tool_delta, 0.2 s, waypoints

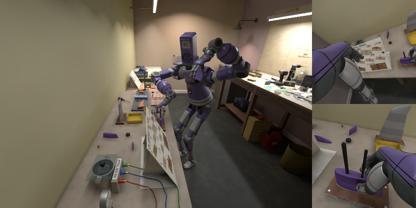R 38 611 1068, 1 89 -45, -100 2 2, 31, tips 15 24 124, 24 70 126, 7 70 126, -10 41 65. L 281 224 943, 0 100 0, 87 0 49, 96, tips 15 12 123, 21 -106 124, 4 -106 125, -13 -107 122. Base. Camera 698, 0 42 91, 100 -1 0

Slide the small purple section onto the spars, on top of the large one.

R498501476500500500501t500500500i500501500m500500500r500500500 L500500500500500500500 B500500500
